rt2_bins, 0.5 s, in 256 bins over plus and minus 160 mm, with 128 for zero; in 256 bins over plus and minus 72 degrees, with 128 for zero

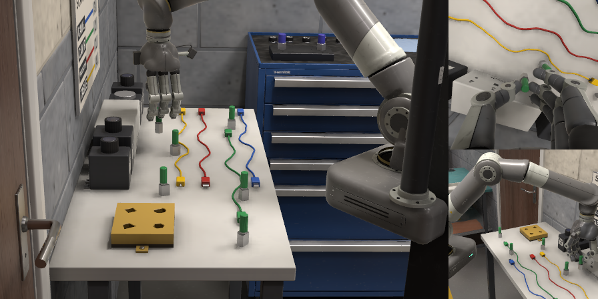R 668 212 959, 0 0 -100, -94 35 0, 12, tips 0 -15 176, 30 27 178, 0 20 177, -30 27 178. Base. Camera -770 1349 1553, 67 -64 -36, -68 -73 3

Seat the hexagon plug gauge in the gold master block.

0 53 188 164 128 128 93 255 128 128 128 128 128 128 128 128 128 128 128 128 128 128 128
